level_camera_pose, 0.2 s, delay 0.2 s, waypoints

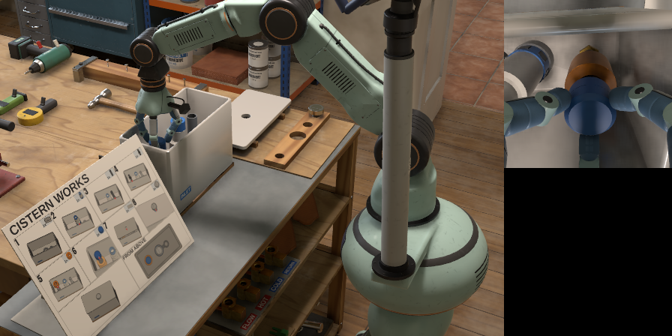R -240 967 1604, 0 100 0, -88 0 -48, 36, tips 0 -24 146, 23 14 146, -24 15 146. Base. Camera 1162, 0 55 84, 100 1 0
R440742651500600500412500452036t500500500i500500500m500500500 B500500500

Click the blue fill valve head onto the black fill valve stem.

R440742651500600500412500452042t500497500i503502500m498501500 B500501500
